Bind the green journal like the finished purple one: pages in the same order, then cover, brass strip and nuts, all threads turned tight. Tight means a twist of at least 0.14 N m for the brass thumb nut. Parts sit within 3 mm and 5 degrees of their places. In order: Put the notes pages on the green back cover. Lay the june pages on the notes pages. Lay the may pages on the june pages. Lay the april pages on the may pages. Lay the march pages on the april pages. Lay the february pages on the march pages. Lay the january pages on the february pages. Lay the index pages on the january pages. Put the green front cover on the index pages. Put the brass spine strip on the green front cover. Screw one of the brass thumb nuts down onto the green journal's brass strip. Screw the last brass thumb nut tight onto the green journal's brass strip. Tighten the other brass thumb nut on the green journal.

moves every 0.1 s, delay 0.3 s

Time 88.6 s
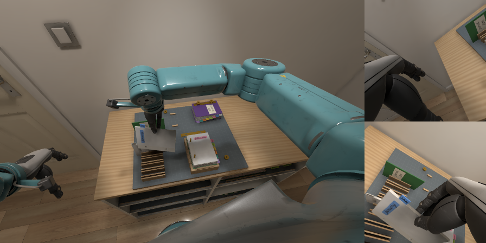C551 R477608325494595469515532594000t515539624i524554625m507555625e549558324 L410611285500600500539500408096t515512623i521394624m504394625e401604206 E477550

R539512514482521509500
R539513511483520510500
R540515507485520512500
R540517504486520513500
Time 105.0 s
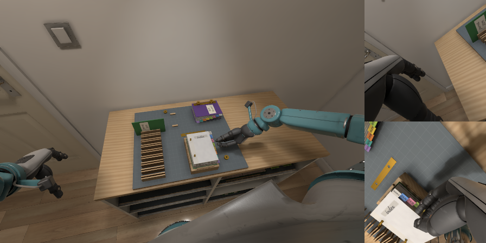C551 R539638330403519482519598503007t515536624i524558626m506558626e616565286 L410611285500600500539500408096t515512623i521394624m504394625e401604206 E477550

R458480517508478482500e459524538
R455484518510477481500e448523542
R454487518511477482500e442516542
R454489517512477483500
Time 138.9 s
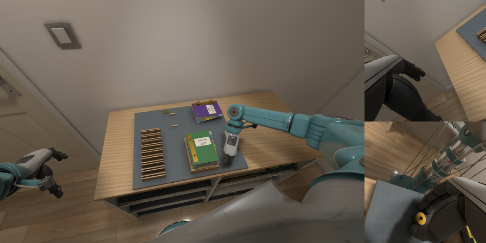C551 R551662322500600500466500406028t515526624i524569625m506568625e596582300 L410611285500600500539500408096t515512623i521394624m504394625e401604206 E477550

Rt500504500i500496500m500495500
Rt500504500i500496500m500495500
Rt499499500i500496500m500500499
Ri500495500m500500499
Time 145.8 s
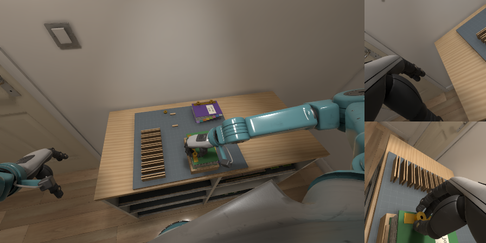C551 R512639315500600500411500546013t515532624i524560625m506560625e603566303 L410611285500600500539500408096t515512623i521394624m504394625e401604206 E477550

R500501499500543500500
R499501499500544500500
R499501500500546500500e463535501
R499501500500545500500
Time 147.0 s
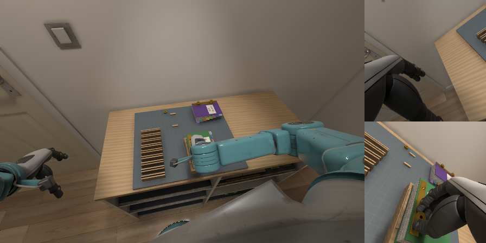C551 R512639315500600500507500600013t516532625i524561625m506560625e583590302 L410611285500600500539500408096t515512623i521394624m504394625e401604206 E477550

R500496501495471499500t500498500i500502500
R499496501490455497500t500497500i500503500m500503500e531461510
R499497501488447495500t500497500i500503500m500503500e526458511
R498497501489445494500i500502500
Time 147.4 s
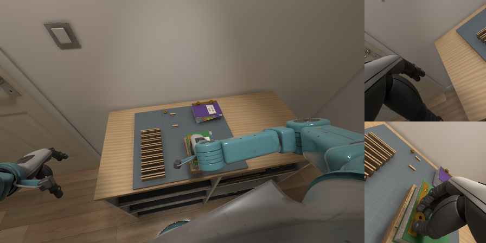C551 R512639315500600499492501600017t516530625i524562625m506562626e585588302 L410611285500600500539500408096t515512623i521394624m504394625e401604206 E477550

R497498501492445493500
R497498500494446492500
R497498499496445492500
R498499498498444492500i499501500
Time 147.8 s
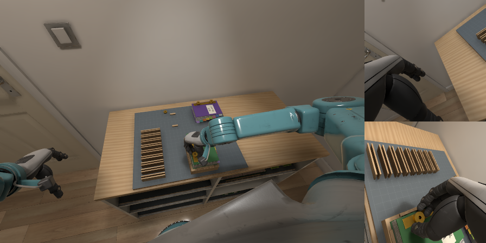C551 R512637315515598488426519565023t516527625i525565625m506565626e595572306 L410611285500600500539500408096t515512623i521394624m504394625e401604206 E477550

R499499497500444494500t499500500
R500499497501444496500e479492514
R501500497501444497500
R502500497501444499500
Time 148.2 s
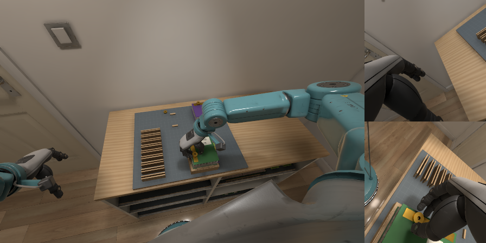C551 R512637315531595507407532481024t516527625i524566625m506566626e588565314 L410611285500600500539500408096t515512623i521394624m504394625e401604206 E477550

R503500498499443501500
R504501499497443501500
R503501501495444501500
R502501502494445500500e477496508
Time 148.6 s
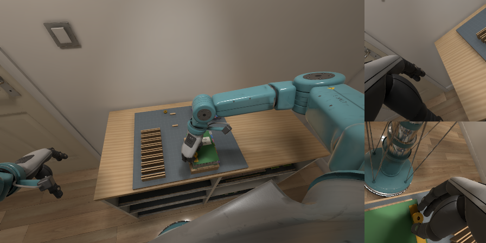C551 R512636314520594527444534424024t515527625i524566625m506566626e582563317 L410610285500600500539500408096t515512623i521394624m504394625e401604206 E477550

R502501502492445498500
R501501503491444497500
R500502503491445494500
R499502503492445492500e460497506
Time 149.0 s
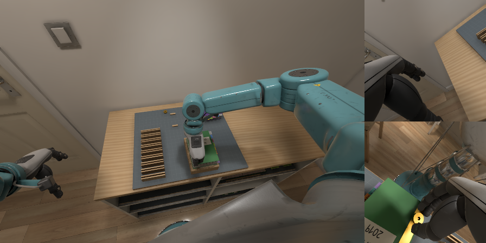C551 R512637315493597523528524407024t515527625i524566625m506566626e571562321 L410611285500600500539500408096t515512623i521394624m504394625e401604206 E477550

R498505502493445490500
R498507501495449489500
R498505500498469492500
R499502500499489497500
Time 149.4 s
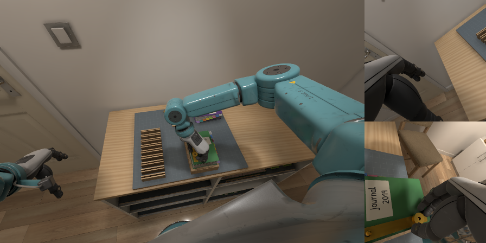C551 R512638315492600505585510448024t515527625i524566625m506566626e560562323 L410611285500600500539500408096t515512623i521394624m504394625e401604206 E477550

hold
hold
R499499500501502501500t500505500i500498500m500497500
R499499500501503501500t500507500i500495500m500495500
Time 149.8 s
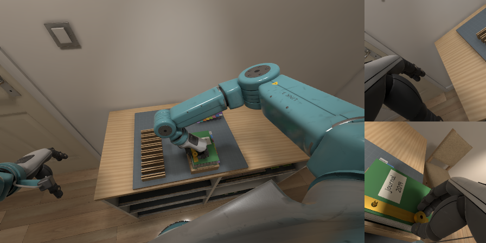C551 R512640315500600500599500483024t515527625i524566625m506566626e549562323 L410611285500600500539500408096t515512623i521394624m504394625e401604206 E477550

R499500500500504500500m500495500
R500500500500505500500i500495500
R500500500500507500500t501505498i500499499m500498498
R500500500500513500500t501510497i499497499m500496498
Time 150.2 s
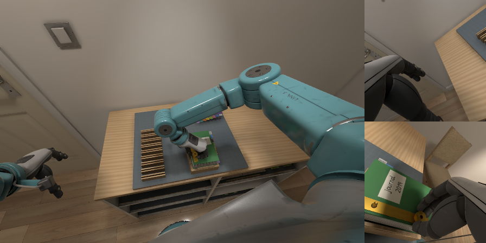C551 R512639315499600500598501480016t515531625i524563626m506562626e549562323 L410611285500600500539500408096t515512623i521394624m504394625e401604206 E477550

R500501500500530500500t502512496i499496498m500495497
R500500500500547500500t502513496i499495498e517505499
R500500500500555501500m500495498
R500500500500557501500t502513496i499494498m500494498
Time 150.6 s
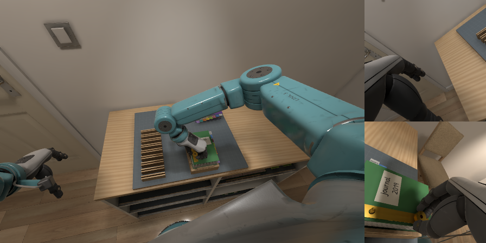C551 R512639315500600501590501456014t515533624i524563625m506561625e552564323 L410611285500600500539500408096t515512623i521394624m504394625e401604206 E477550

R501500500499558501500e537503495
R501500500499557501500
R501500500500557501500
R501500500500556500500e547498487
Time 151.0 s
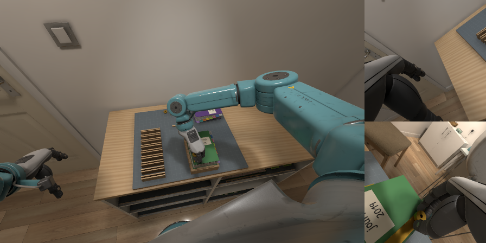C551 R512639315500600501538501407014t515533624i524563625m507561625e560566322 L410610285500600500539500408096t515512623i521394624m504394625e401604206 E477550

R501500499499554501500
R500500499500550501500
R500500499500544501500
R500500499500538501500
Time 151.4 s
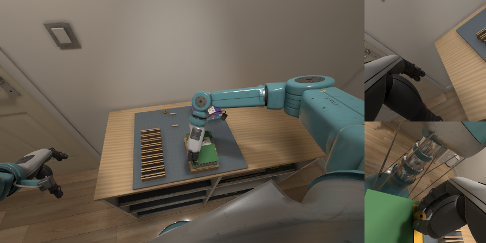C551 R512640315500600501447501415014t515533624i524563625m507561625e584565316 L410611285500600500539500408096t515512623i521394624m504394625e401604206 E477550

R499500499500533501500e520492490
R499500499500528500500
R499499499499524501500
R500500499499521501500
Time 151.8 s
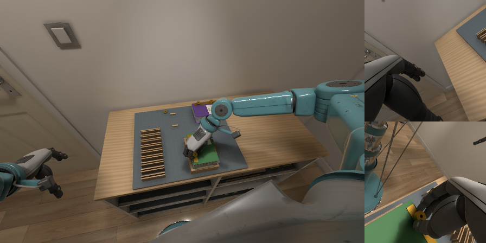C551 R512640315500600501409500459013t515533624i524562625m507561625e596563310 L410611285500600500539500408096t515512623i521394624m504394625e401604206 E477550

R500500499500519500500
R500500499500518500500
R500500500499518500500
R500500500499519500500
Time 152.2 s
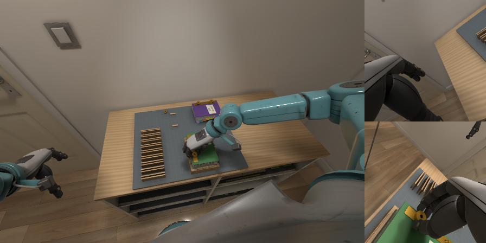C551 R512639315500600501401500487014t515533624i524563625m507561625e599562308 L410610285500600500539500408096t515512623i521394624m504394625e401604206 E477550

R500500499500520500500
R500500499500522500500
R500500499500524500500
R500500500500526500500
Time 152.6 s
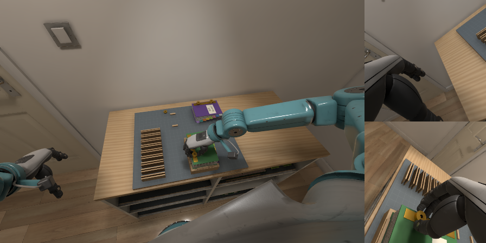C551 R512639315500600500401500514014t515533624i524562625m507561625e602564305 L410610285500600500539500408096t515512623i521394624m504394625e401604206 E477550

R500500500500530500500
R499500500500534500500
R499500500500538501500e487525496
R499500500500541501500
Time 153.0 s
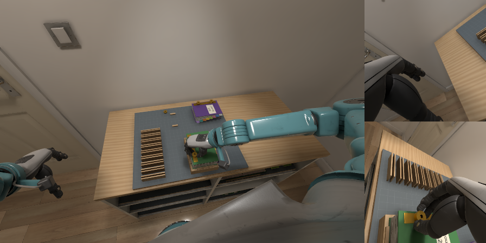C551 R512639315500600500413500549013t515533624i524563625m507561625e604569301 L410610285500600500539500408096t515512623i521394624m504394625e401604206 E477550

R499500500500543500500
R499500500500541500500
R500500500501526500500
R500500501501510499500t504513496
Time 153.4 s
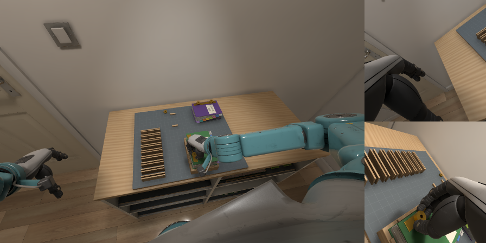C551 R512639315499600500460500592014t514533624i524562625m507561625e596583298 L410610285500600500539500408096t515512623i521394624m504394625e401604206 E477550

hold
hold
R499499501500498500500t502510497i499496499m499496498
R499498501500496500500t500504499i500499500m500499500
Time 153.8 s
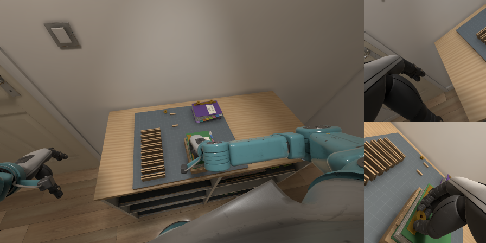C551 R512639315499600501483499598014t516533624i524562625m507560625e590589297 L410610285500600500539500408096t515512623i521394624m504394625e401604206 E477550

R499497501500493500500t499500500i500501500m500501500
R499496501499488499500t500499500i500501500m501502500e508486506
R499496501495470496500t500499500i500502500m500502500e516471511
R499497501490453494500t500498500i500503500m500503500e520461514
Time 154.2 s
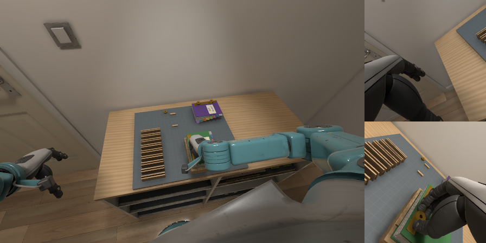C551 R512639315499600501479499598015t516532625i524563625m506561625e591589297 L410610285500600500539500408096t515512623i521394624m504394625e401604206 E477550

R499497501489445492500i500502500m500503500
R498497500491444491500i500499500
R497498500494444490500t500498500i500499500m500502500
R497499499497443490500
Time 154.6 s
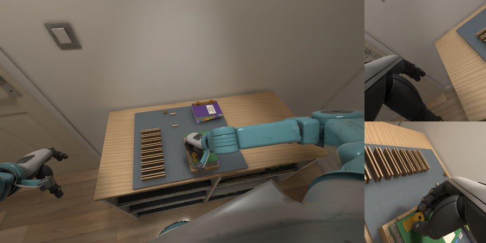C551 R512638315510599493427512567020t515530625i524566625m507564625e597575303 L410611285500600500539500408096t515512623i521394624m504394625e401604206 E477550

R498499498499443491500i500501500
R499499497500442493500
R501499497501442495500
R502499497501442497500
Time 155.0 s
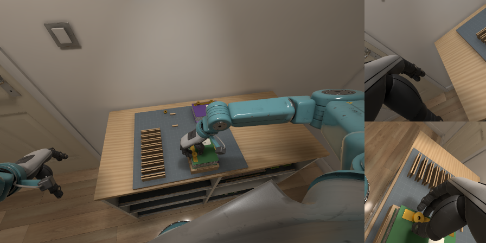C551 R511637315526597501403526501022t515528625i524565625m507566625e593569309 L410611285500600500539500408096t515512623i521394624m504394625e401604206 E477550

R502500498500441499500e480495511
R502500499499441500500
R503500500497442501500
R503501501495442500500
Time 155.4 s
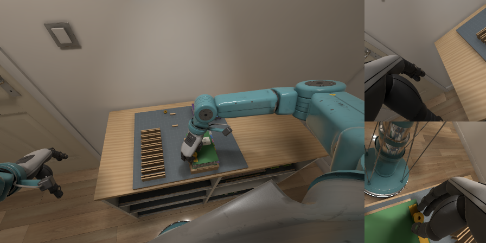C551 R512637314521595524437532429023t515528625i524566625m507566625e584567315 L410611285500600500539500408096t515512623i521394624m504394625e401604206 E477550

R502501502493442499500
R501501503491442497500e468496509
R500501503491443494500
R499502503492443491500
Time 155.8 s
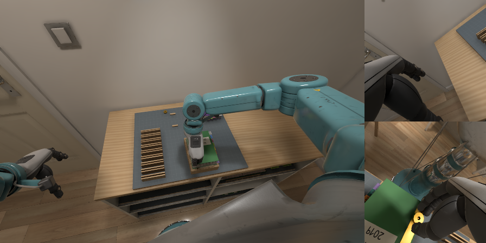C551 R512637315496596526514527405023t515528625i524566625m507566625e575566319 L410611285500600500539500408096t515512623i521394624m504394625e401604206 E477550

R498505502493443489500e457497505
R497507501495448489500e457489504
R499505501497467492500e472490502
Re489495501
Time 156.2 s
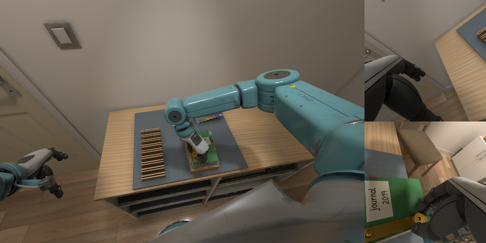C551 R512638315493600504589508456023t515528625i524566625m507566625e556564323 L410611285500600500539500408096t515512623i521394624m504394625e401604206 E477550

hold
hold
R498501499500502500500t500504499i500498500m500497500
R498501498500503500500t500506499i500496500m500495500
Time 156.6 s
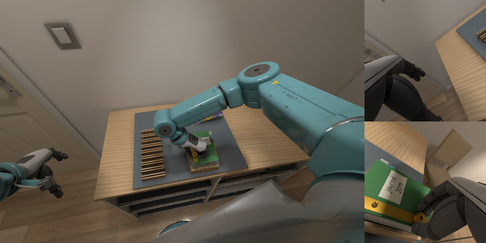C551 R512639315500600500599500483023t515528625i524566625m507566625e549561323 L410611285500600500539500408096t515512623i521394624m504394625e401604206 E477550

R499501498500504501500t500506500m500495500
R500501499500505501500t500501500i500496500m500496500
R500500500500507500500t500501500i500499500m500499500
R500500500500512500500t500507497i499498499m500497498
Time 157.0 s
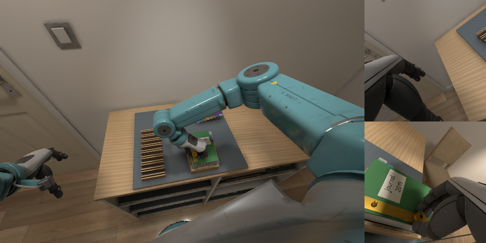C551 R511640315500600501598500480017t515531624i524564625m507563625e548562323 L410611285500600500539500408096t515512623i521394624m504394625e401604206 E477550

R499501500500530500500t501512496i499496498m499496497
R500501500499547500500t501512496i499495498m499495497
R500500500499556501500i499494499e526506498
R501500500500557501500m500496499
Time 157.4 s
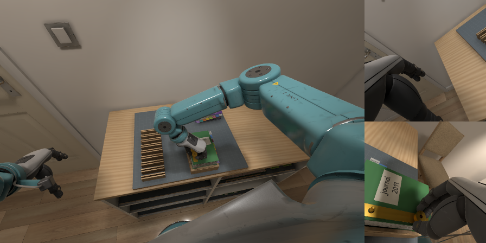C551 R511640315500600501590501456014t515533624i524563625m506561625e551563323 L410611285500600500539500408096t515512623i521394624m504394625e401604206 E477550

R501500500500557500500t502511497i499494498
R501500500499557500500e542502493
R500501500499557501500
R500500499500556501500
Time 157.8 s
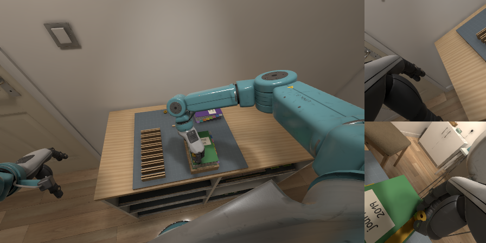C551 R512640315500600501538501407013t514533624i524562625m506560624e560566322 L410611285500600500539500408096t515512623i521394624m504394625e401604206 E477550

R501500499500554500500e546496484
R500500499500550501500
R500500499500544501500
R500500499500538501500
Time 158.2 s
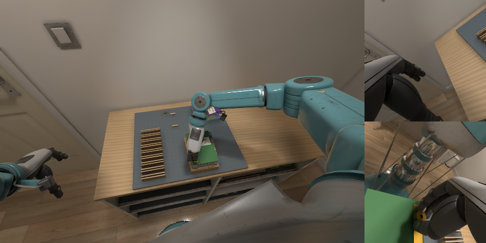C551 R511640315500600501456501410013t514533624i524562625m506560624e578566318 L410611285500600500539500408096t515512623i521394624m504394625e401604206 E477550

R500500499500532501500
R499500499500528500500e515493493
R499500499499524500500
R499500499499521501500
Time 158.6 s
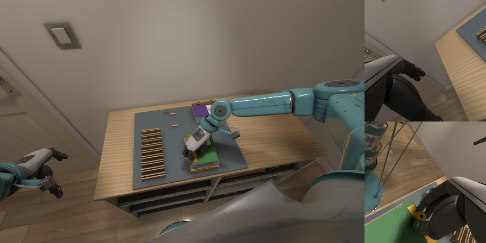C551 R512640315500600501412500453013t514533624i524562624m506560624e593564311 L410611285500600500539500408096t515512623i521394624m504394625e401604206 E477550

R499500499500519501500
R499500499500518500500
R499500499500518500500
R499500499500518500500
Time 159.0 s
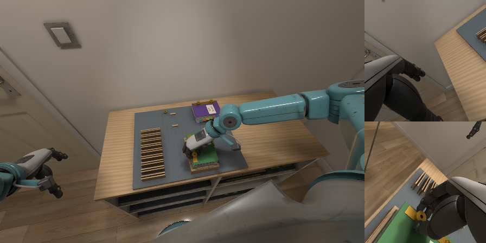C551 R512640315499600500401499487013t514533624i524562624m506560624e599562308 L410610285500600500539500408096t515512623i521394624m504394625e401604206 E477550

R499500499500520500500t504512496m500497499
R499500499500521500500
R499500499500524500500
R499500499500527499500
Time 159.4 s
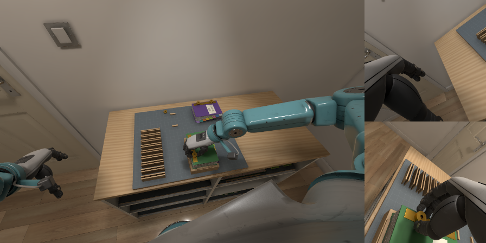C551 R512640315499600500402499518013t514533624i524561624m506560624e602565304 L410610285500600500539500408096t515512623i521394624m504394625e401604206 E477550

R499500499500530500500
R498500499500534500500
R498500499500538500500e485526496
R498500500500541500500
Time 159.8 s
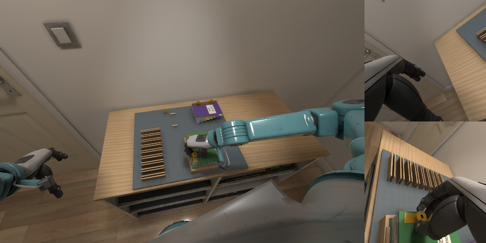C551 R512640315500600500413500549013t514533623i524562624m506560625e603569301 L410610285500600500539500408096t515512623i521394624m504394625e401604206 E477550

R498500500501543500500
R498500500501541500500
R499500500500526499500e477521499
R499500500500510499500t505512497
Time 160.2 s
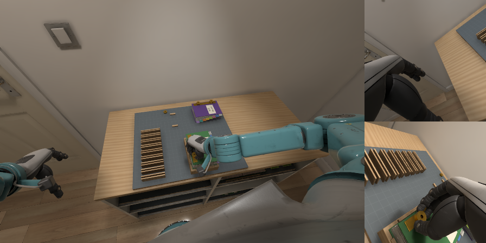C551 R512640315499600500460500592013t514533623i524562624m506560625e595584298 L410611285500600500539500408096t515512623i521394624m504394625e401604206 E477550

hold
hold
R498500500500499499500t504508498i499495499m500497499
R498499500500497499500t501503500i499498500m500499500
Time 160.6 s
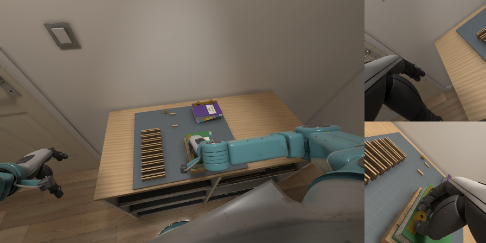C551 R512640315499600500482500598013t514533624i524562625m506561625e590589298 L410611285500600500539500408096t515512623i521394624m504394625e401604206 E477550

R498498500500493500500t500499500i500501500m500501500
R498497500499487499500t500499500m500501500
R498496501495470497500t500498499i500502499m500502499
R498496501491453494500i500502500
